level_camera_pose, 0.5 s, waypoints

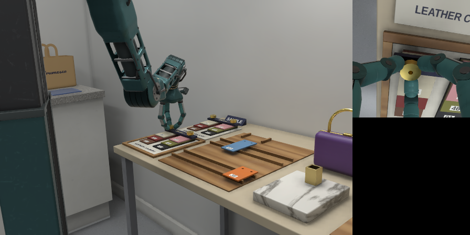R -35 351 1283, -1 100 -1, 30 -1 -95, 20, tips 0 -18 152, 15 9 152, -17 10 152. Base. Camera 1193, -1 24 97, 100 4 0
R491588571499600499530499405020t500500500i500500500m500500500 B500500500

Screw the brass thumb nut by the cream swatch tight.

R491587571500600500554500416028t500495500i504502500m496502500
